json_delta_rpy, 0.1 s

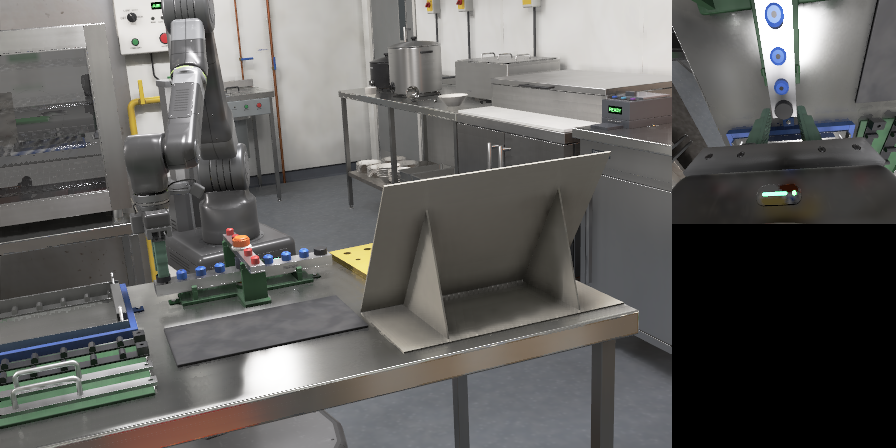R 426 -291 77, 0 0 -100, 98 -19 0, 37. Base. Camera 1858 -686 524, -85 47 -26, 50 86 -8

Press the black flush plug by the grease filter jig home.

{"arm": {"position": {"x": -0.6, "y": 0.5, "z": 1.4}}}
